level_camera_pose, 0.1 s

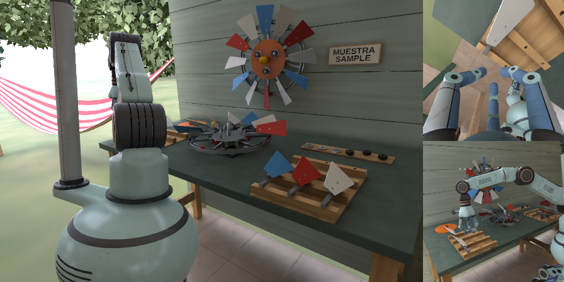R -453 242 1217, -8 99 -9, 82 1 -57, 29, tips 0 -23 147, 19 11 146, -19 12 146. Base. Camera 390, -2 31 95, 100 6 0
R387561554492599491582501443029t500500500i500500500m500500500 B500500500

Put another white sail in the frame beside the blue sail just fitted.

R381570556491599491576501434029t500499500m501500500
